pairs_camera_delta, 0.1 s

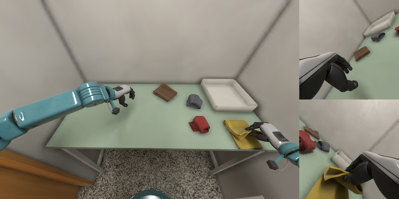R 501 153 539, 0 17 98, 0 -98 17, 0, tips 15 35 125, 21 50 125, 2 48 125. L -108 7 564, 13 51 85, -48 78 -39, 36, tips 15 -21 124, 21 -72 125, 4 -72 126. Base. Head -5 46. Camera 1366, 0 -69 -72

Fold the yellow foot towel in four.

R: position x=+0 y=+20 z=+1 rotation rx=+3.0 ry=+0.0 rz=+0.0 thumb thumb_x=+5 thumb_y=+37 thumb_z=-17 index index_x=-3 index_y=-24 index_z=-12 middle middle_x=+2 middle_y=-9 middle_z=-5 | L: position x=+0 y=+0 z=+0 grip=+1 thumb thumb_x=+0 thumb_y=+0 thumb_z=+0 index index_x=+0 index_y=-1 index_z=+0 middle middle_x=+0 middle_y=+0 middle_z=+0 | base forward=+0 left=+0 turn_left=+0.0
